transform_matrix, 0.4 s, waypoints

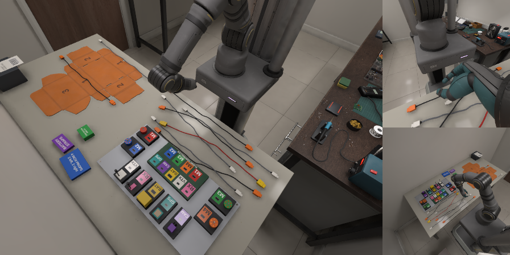R 308 -42 147, -35 -59 -72, -71 67 -20, 9, tips 13 24 104, 13 55 105, 5 37 62. Base. Camera 747 357 696, -45 -36 -82, -67 74 5
matrix: -0.606 -0.712 -0.355 0.308 -0.444 0.673 -0.592 -0.042 0.660 -0.201 -0.724 0.147; gripper: 0.009; thumb: 0.013 0.024 0.104; index: 0.013 0.055 0.105; middle: 0.005 0.037 0.062
base: 0.000 0.000 0.000

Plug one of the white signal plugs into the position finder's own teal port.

matrix: -0.214 -0.957 -0.197 0.314 -0.671 0.291 -0.682 0.000 0.710 -0.014 -0.704 0.083; thumb: 0.013 0.024 0.105; middle: 0.005 0.037 0.063
base: 0.001 0.000 0.000
